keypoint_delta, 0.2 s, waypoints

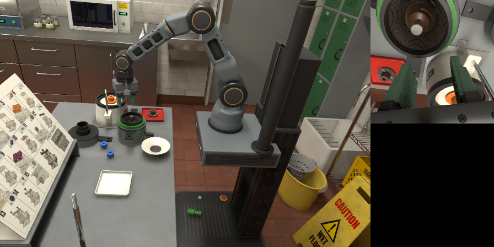R -206 575 1025, 0 100 0, -90 0 -43, 47. Base. Camera 1555, 5 54 84, 100 -9 0

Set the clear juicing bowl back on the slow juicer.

R529510430508500482496500518 B500500500
